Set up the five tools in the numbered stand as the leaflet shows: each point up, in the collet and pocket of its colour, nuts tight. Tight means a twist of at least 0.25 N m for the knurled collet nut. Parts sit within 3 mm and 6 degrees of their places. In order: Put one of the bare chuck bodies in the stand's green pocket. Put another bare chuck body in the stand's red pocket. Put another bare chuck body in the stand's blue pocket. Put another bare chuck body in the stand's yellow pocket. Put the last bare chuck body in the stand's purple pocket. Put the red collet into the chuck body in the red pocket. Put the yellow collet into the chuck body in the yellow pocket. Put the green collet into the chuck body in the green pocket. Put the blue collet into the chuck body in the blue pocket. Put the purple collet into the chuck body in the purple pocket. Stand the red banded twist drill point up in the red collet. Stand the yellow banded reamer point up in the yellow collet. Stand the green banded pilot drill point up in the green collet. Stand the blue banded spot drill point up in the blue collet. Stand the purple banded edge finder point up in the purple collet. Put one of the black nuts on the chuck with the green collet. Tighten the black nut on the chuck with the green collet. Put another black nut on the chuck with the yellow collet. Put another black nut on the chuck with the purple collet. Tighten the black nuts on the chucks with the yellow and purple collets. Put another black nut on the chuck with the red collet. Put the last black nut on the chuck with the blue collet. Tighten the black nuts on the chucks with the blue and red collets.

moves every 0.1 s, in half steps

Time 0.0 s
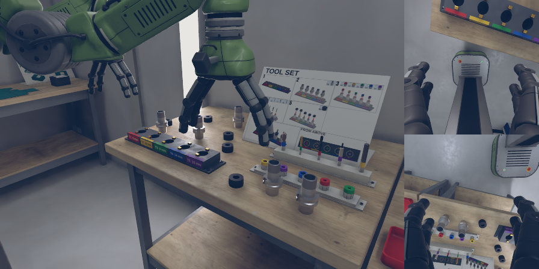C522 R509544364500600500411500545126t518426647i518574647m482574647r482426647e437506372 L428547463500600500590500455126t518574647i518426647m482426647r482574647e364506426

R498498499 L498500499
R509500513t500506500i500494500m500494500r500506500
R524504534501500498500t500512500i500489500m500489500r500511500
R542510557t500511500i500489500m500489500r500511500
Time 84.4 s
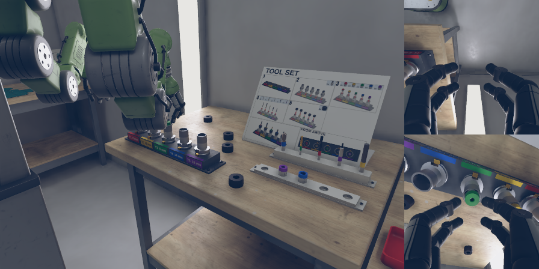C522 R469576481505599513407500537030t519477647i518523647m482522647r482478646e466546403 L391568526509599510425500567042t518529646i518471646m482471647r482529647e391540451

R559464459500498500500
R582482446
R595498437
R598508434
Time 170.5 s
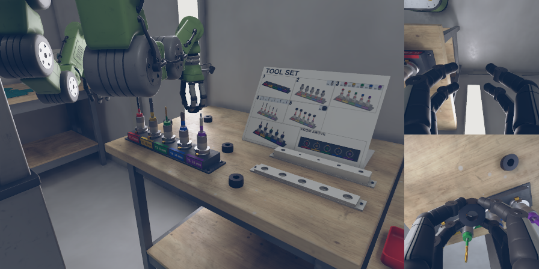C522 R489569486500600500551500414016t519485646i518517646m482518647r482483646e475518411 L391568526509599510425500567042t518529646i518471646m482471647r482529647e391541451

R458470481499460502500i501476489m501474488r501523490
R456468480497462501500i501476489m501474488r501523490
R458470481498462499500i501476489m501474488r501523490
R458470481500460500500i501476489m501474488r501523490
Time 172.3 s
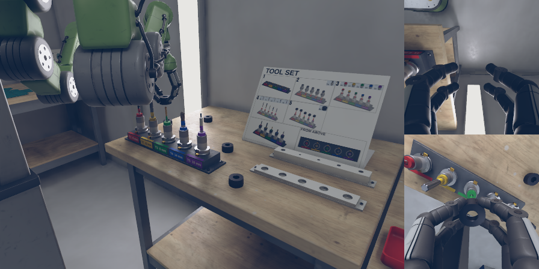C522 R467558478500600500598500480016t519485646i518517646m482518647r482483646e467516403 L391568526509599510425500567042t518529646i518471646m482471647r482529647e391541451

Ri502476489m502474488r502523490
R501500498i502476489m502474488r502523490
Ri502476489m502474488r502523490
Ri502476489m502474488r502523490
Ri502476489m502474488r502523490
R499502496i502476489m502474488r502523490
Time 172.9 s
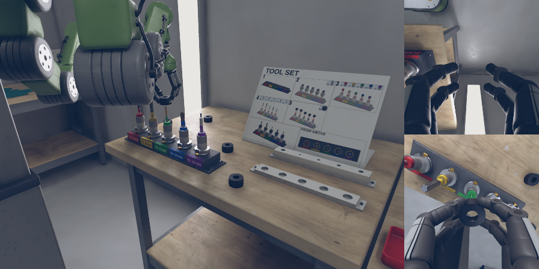C522 R467559478500600500598500480016t519485646i518517646m482518647r482483646e467516403 L391568526509599510425500567042t518529646i518471646m482471647r482529647e391541451

R501508498i502476489m502474488r502523490
R501516498i502476489m502474488r502523490
R501526498i502476489m502474488r502523490
R501538498i502476489m502474488r502523490
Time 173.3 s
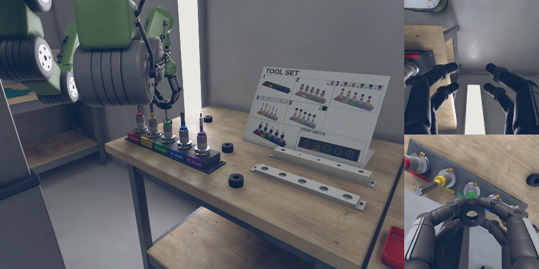C522 R467563478500600499598500480016t519485646i518517646m482518647r482483646e467518403 L391568526509599510425500567042t518529646i518471646m482471647r482529647e391541451

R499548496i502476489m502474488r502523490
R499554496i502476489m502474488r502523490
R499554496i502476489m502474488r502523490
R501546498i502476489m502474488r502523490
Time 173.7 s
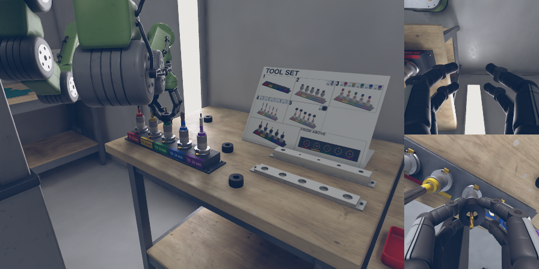C522 R466575478500600499598500480016t519485646i518517646m482518647r482483646e467525402 L391568526509599510425500567042t518529646i518471646m482471647r482529647e391541451

R501534498i502476489m502474488r502523490
R501520498i502476489m502474488r502523490
Ri502476489m502474488r502523490
R501500496i502476489m502474488r502523490
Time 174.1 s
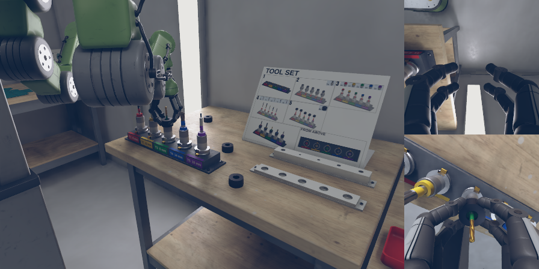C522 R467579478500600499598500480016t519485646i518517646m482518647r482483646e467528402 L391568526509599510425500567042t518529646i518471646m482471647r482529647e391541451

Ri502476489m502474488r502523490
Ri502477489m502474488r502523490
Ri502477489m502474488r502523490
Ri502477490m502474488r502523490
Ri502477490m502474488r502523490
Ri502477490m502474488r502523490
Ri502477490m502474488r502523490
Ri502477490m502474488r502523490
Ri502477490m502474488r502523490
R503498499502506501500i502477490m502474488r502523490
R503498499500544500500i502477490m502474488r502523490
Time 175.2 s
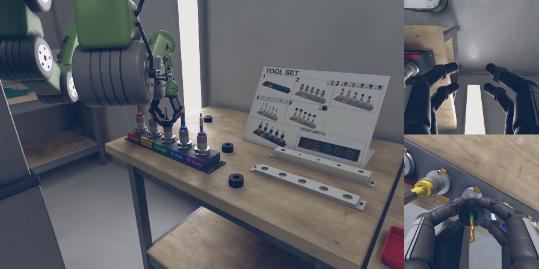C522 R467579478500600500598500478016t519485646i518517646m482518646r482483646e467528401 L391568526509599510425500567042t518529646i518471646m482471647r482529647e391541451

R501498498500584500500i502477490m502474488r502523490
R501500498500606500500i502477490m502474488r502523490
R501498498500610500500i502477490m502474488r502523490
R501498498500610500500i502477490m502474488r502523490
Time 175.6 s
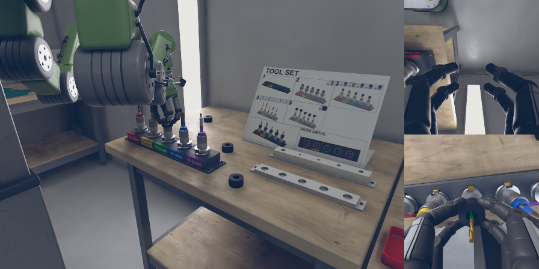C522 R467579478500600500561500421016t519485646i518517646m482518646r482483646e467531402 L391568526509599510425500567042t518529646i518471646m482471647r482529647e391541451

R501498498500608500500i502477490m502474488r502523490
R501498498500608500500i502477490m502474488r502523490
R501498498500610500500i502477490m502474488r502523490
R501500498500610500500i502477490m502474488r502523490
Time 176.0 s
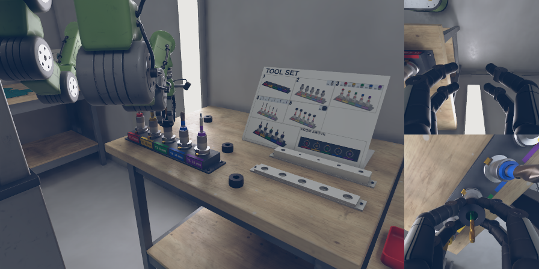C522 R467579478500600500486500401016t519485646i518517646m482518647r482483646e467535403 L391568526509599510425500567042t518529646i518471646m482471647r482529647e391541451

R501500498500608500500i502477490m502474488r502523490
R501498498500608500500i502477490m502474488r502523490
R501500498500608500500i502477490m502474488r502523490
R500500500500610500500i502477490m502474488r502523490
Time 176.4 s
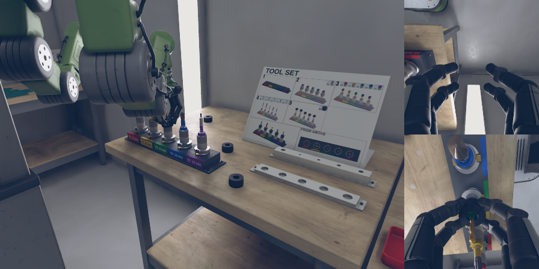C522 R467579478500600500420500440017t519485646i518517646m482518646r482483646e467539404 L391568526509599510425500567042t518529646i518471646m482471647r482529647e391541451

R501498498500610500500i502477490m502474488r502523490
R501498498500608500500i502477490m502474488r502523490e501502503
R500500500499608502500i502477490m502474488r502523490
R500500500500610500500i502477490m502474488r502523490e501500504
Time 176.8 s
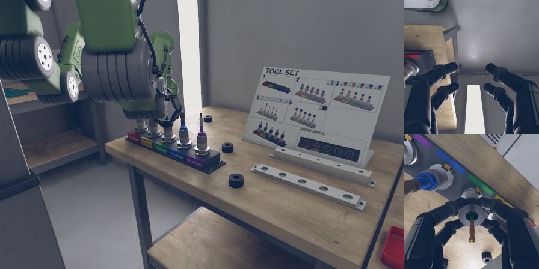C522 R467579478500600500401500516017t519485646i518517646m482518646r482483646e467540404 L391568526509599510425500567042t518529646i518471646m482471647r482529647e391541451

R501500498500610500500i502477490m502474488r502523490e499500502
R501500498500608500500i502477490m502474488r502523490e500498500
R501500498502608501500i502477490m502474488r502523490
R500500500502610501500i502477490m502474488r502523490e500500500 Le500502500
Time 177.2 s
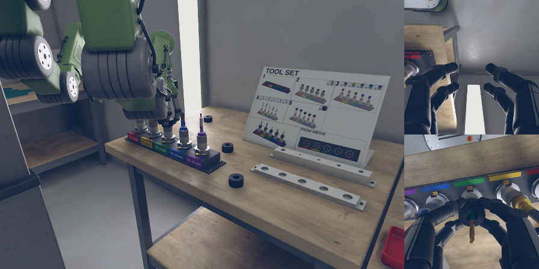C522 R467579478500600500442500582017t519485646i518517646m482517646r482483646e467541405 L391568526509599510425500567042t518529646i518471646m482471647r482529647e391541451

R501500498500610500500i502477490m502474488r502523490
R501500498500608500500i502477490m502474488r502523490
R503500499500608500500i502477490m502474488r502523490
R503500499500610500500i502477490m502475488r502523490
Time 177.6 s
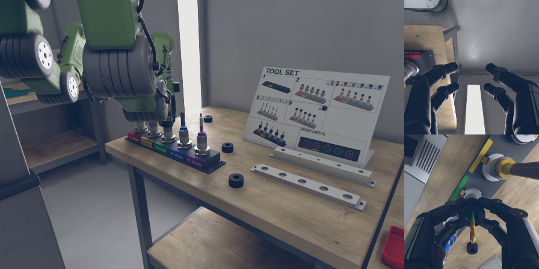C522 R467579478500600500518500598016t519484646i518517646m482517646r482483646e467542405 L391568526509599510425500567042t518529646i518471646m482471647r482529647e391541451

R503500499500602500500t499513495i502483493m502480492r502518493
R501498498502564501500t500504498i501494498m501493498r501506498
R501498498502524501500t500499500i500501500m500501500r500499500
Rt500499500
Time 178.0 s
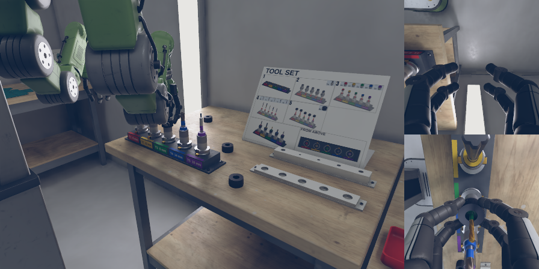C522 R467579478500600500563500578019t519482647i518517646m482518647r482481647e467544406 L391568526509599510425500567042t518529646i518471646m482471647r482529647e391541451

R501496496500492500500t500499500i500502500m500502500r500499500
R501496496501456498500t500499500i500502500m500502500r500499500
R501498496501416498500t499495500i500506500m500506500r500496500
R501498496500396500500t499492499i500508500m500507500r500494499
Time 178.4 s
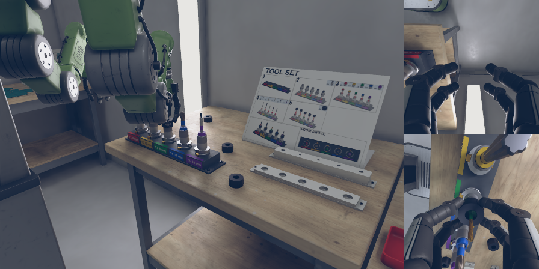C522 R467579478500600500536500593025t519480647i518521646m482521647r482478647e467543405 L391568526509599510425500567042t518529646i518471646m482471647r482529647e391541451

R501500496500392500500t499492499i500506500m500505500r500494499
R501500498500394500500t500497500i500502501m500502500r500497500
R499500497500392500500
R499498497500392500500t500502500i500499500r500501500
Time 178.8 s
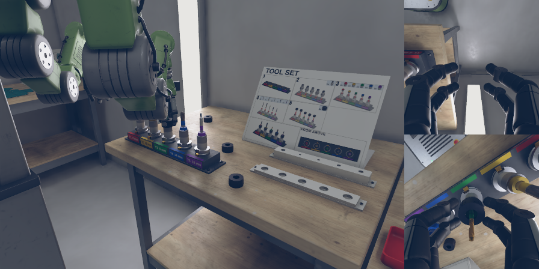C522 R467579478500600500459500591037t518473647i518526647m482526647r482473647e467540404 L391568526509599510425500567042t518529646i518471646m482471647r482529647e391541451

R499498497500394500500r500501500
R501498498500394500500
R501498496500394500500
R501498496500394500500
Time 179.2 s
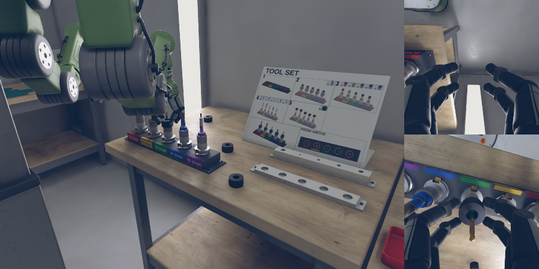C522 R467579478500600500407500536035t518474646i518525647m482526647r482474647e467537404 L391568526509599510425500567042t518529646i518471646m482471647r482529647e391541451

R501498498500392500500
R501500498502392501500
R501500498502394501500
R499500496500392500500
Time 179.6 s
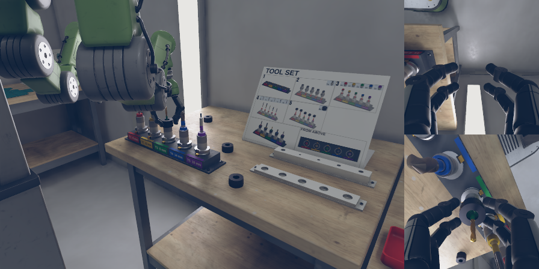C522 R467579478500600500409500459035t518474646i518525646m482526647r482474647e467534403 L391568526509599510425500567042t518529646i518471646m482471647r482529647e391541451

R499498497501392498500
R499498497500394500500
R501498498500394500500
R501498496502392501500
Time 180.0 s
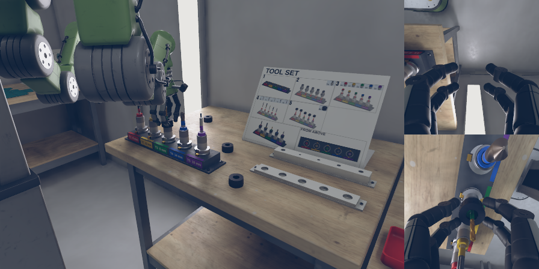C522 R467579478500600499464499407035t518474646i518525646m482526647r482474647e467531402 L391568526509599510425500567042t518529646i518471646m482471647r482529647e391541451

R501498496502392501500
R501498496500394500500
R501498498500394500500
R499500497502392501500
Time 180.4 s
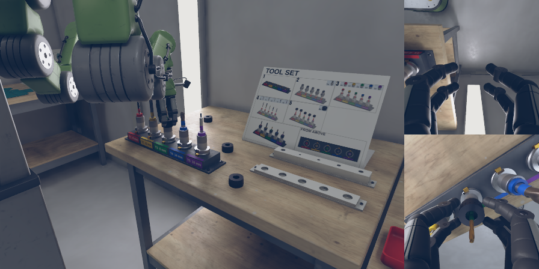C522 R467579478500600499541499409035t518474646i518525646m482526647r482474647e467527402 L391568526509599510425500567042t518529646i518471646m482471647r482529647e391541451

R501500498502392501500
R499498496500394500500
R501498496500394500500
R501498498502392501500
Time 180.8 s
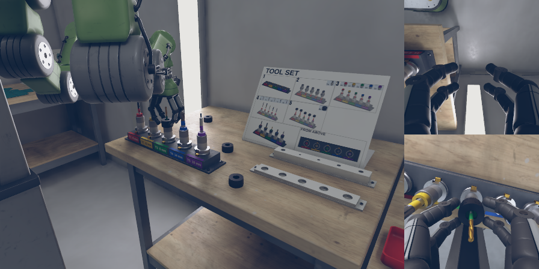C522 R467579478500600500593500464035t518474646i518525646m482526647r482474647e467524401 L391568526509599510425500567042t518529646i518471646m482471647r482529647e391541451

R501498498502392501500t500502500i500497500m500497500r500503500
R501498498501392498500t500508500i500492500m500491500r500508500
R499498497500400500500t500511500i500488500m500488500r500512500
R499498497500436500500t500502499i500497499m500497499r500503499
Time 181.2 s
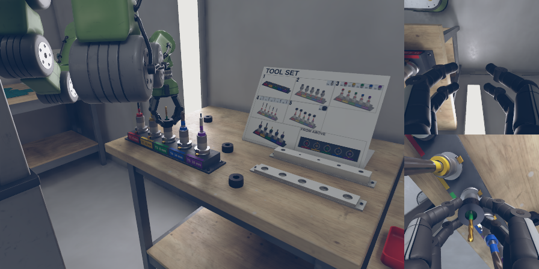C522 R467579478500600500592500540022t518481647i518519647m482519647r482480647e467521401 L391568526509599510425500567042t518529646i518471646m482471647r482529647e391541451

R501500496t500504498i500491497m500491496r500510496
Rt500510495i500483492m500482491r500519491
Rt500514494i500479490m500478490r500522490
R501496498500508500500i500481491m500480491
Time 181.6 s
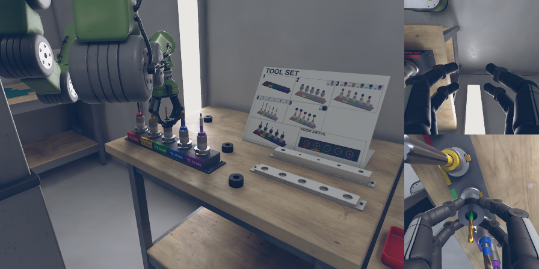C522 R467579478500600500587500549018t519482645i518516645m482517645r482482645e467520401 L391568526509599510425500567042t518529646i518471646m482471647r482529647e391541451

R501496498500546500500m500481492
R501496498502588501500i500482492
R501496498502608501500
R501496498500612500500
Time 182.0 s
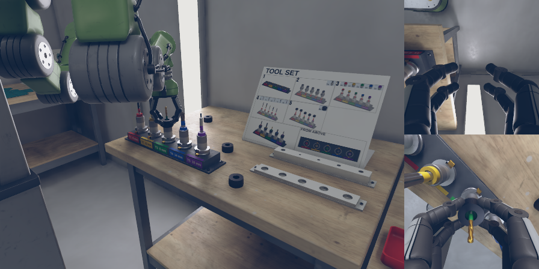C522 R467579478500600500600500499018t519483645i518516645m482516645r482482645e467523401 L391568526509599510425500567042t518529646i518471646m482471647r482529647e391541451

R501496498500614500500
R501496498500614500500
R499496497500614500500
R501496498500614500500
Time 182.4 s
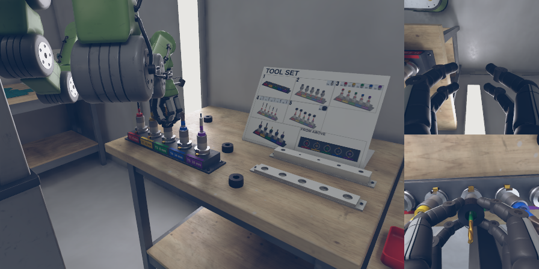C522 R467579478500600500566500425018t519483645i518516645m482517645r482482645e467527401 L391568526509599510425500567042t518529646i518471646m482471647r482529647e391541451

R501496498500612500500
R501496498500612500500
R501496498500614500500
R501496498500614500500
